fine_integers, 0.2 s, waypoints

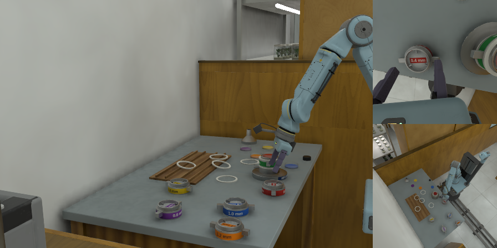R 479 160 93, 37 14 -92, 36 -93 0, 72. Base. Camera 182 1540 505, 40 -90 -19, -91 -40 -2
47933,15998,9306,-29633,-5473,-6026,7200,0,0,0

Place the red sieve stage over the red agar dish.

47387,17387,7128,-29931,-5261,-5322,7200,0,10,0
